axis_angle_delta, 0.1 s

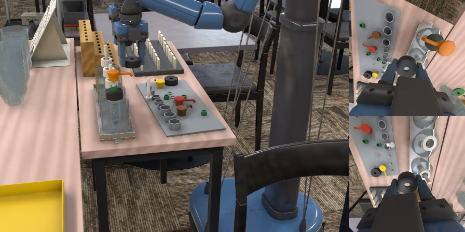R 496 -90 207, 0 0 -100, 98 18 0, 51. L 498 131 205, 0 0 -100, 98 18 0, 51. Base. Camera 664 1560 697, -19 -88 -43, -98 20 1

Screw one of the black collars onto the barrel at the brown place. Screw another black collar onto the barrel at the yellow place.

right position: 3.1 -0.6 0.7; rotation: 0.00 -0.05 1.00 9.0; gripper: 4.2
left position: 3.0 -1.2 0.9; rotation: 0.00 0.00 1.00 9.0; gripper: 4.2
base: 0.0 0.0 0.0
